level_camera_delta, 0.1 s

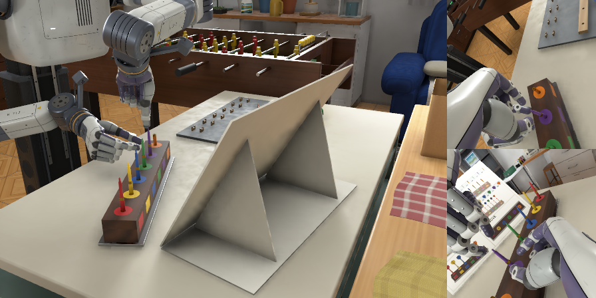R -201 368 887, 96 28 -4, -4 0 -100, 8, tips 15 31 124, 15 64 126, 6 44 74, -10 40 66, -22 39 59. L -171 307 884, 0 100 -1, 15 -1 -99, 11, tips 15 -29 124, 15 -65 125, 6 -44 74, -10 -40 66, -21 -39 60. Base. Camera 448, 0 40 92, 100 0 0

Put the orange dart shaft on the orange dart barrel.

R501500503500499500499t500500500i500499500m500500499r500500500l500500500 L502501503500498500501t500501500i500500500m500500500r500500500l500500500
